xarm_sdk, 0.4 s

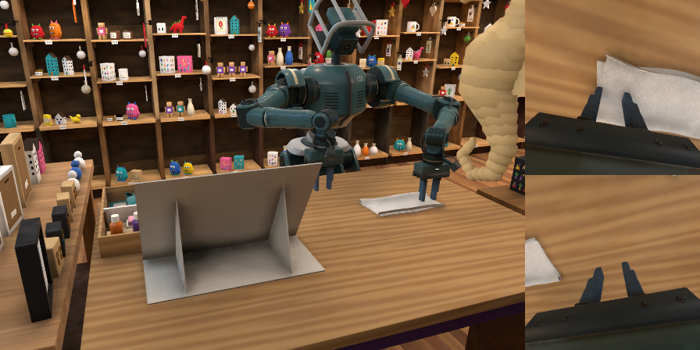R 524 -289 95, -1 0 -100, -2 -100 0, 33. L 553 94 17, 0 -2 -100, -3 -100 2, 35. Base. Camera 1626 -850 560, -90 30 -33, 32 95 -1
right.set_servo_cartesian([523.9, -288.6, 94.6, -179.7, 0.6, -1.3])
right.set_gripper_position(252)
left.set_servo_cartesian([552.9, 93.8, 17.3, 179.0, -0.1, -1.4])
left.set_gripper_position(269)
base.move(0.0, 0.0, 0.0)

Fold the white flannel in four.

right.set_servo_cartesian([523.9, -288.5, 94.6, -179.7, 0.6, -1.3])
left.set_servo_cartesian([553.1, 94.0, 13.9, 179.0, -0.1, -1.4])
base.move(0.0, -0.2, 0.0)
